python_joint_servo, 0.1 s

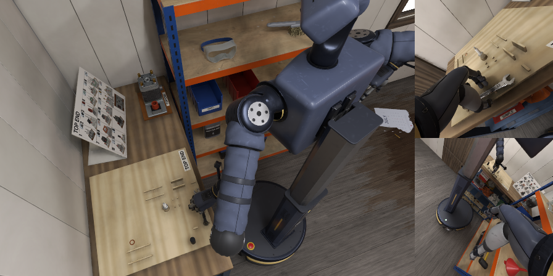R joints 72 143 -118 115 124 -70 -132, 18 -466 242, 0 0 -100, 13 99 0, 96, tips 15 -12 123, 21 106 124, 4 106 125, -13 107 122, -28 104 102. L joints -53 42 -22 118 -34 -79 129, 118 389 29, 3 10 -99, -34 -93 -10, 33, tips 15 -22 125, 24 -70 125, 6 -71 126, -10 -40 66, -21 -39 59. Torso joints 931. Base. Camera -236 559 1135, 47 -30 -83, -58 -81 -4
right.servo_j([1.255, 2.494, -2.054, 2.015, 2.158, -1.218, -2.300])
right.gripper.move(0.096)
right.move_thumb(0.015, -0.012, 0.123)
right.move_index(0.021, 0.106, 0.124)
right.move_middle(0.004, 0.106, 0.125)
right.move_ring(-0.013, 0.107, 0.122)
right.move_little(-0.028, 0.104, 0.102)
left.servo_j([-0.918, 0.737, -0.379, 2.064, -0.587, -1.371, 2.256])
left.gripper.move(0.033)
left.move_thumb(0.015, -0.022, 0.125)
left.move_index(0.024, -0.070, 0.125)
left.move_middle(0.006, -0.071, 0.126)
left.move_ring(-0.010, -0.040, 0.066)
left.move_little(-0.021, -0.039, 0.059)
torso.move(0.931)
base.move(0.000, 0.000, 0.000)

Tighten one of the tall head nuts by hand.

left.servo_j([-0.912, 0.732, -0.382, 2.052, -0.589, -1.366, 2.257])
left.gripper.move(0.026)
left.move_thumb(0.015, -0.024, 0.124)
left.move_index(0.024, -0.069, 0.125)
left.move_middle(0.006, -0.069, 0.126)
left.move_ring(-0.010, -0.041, 0.066)
left.move_little(-0.021, -0.039, 0.060)
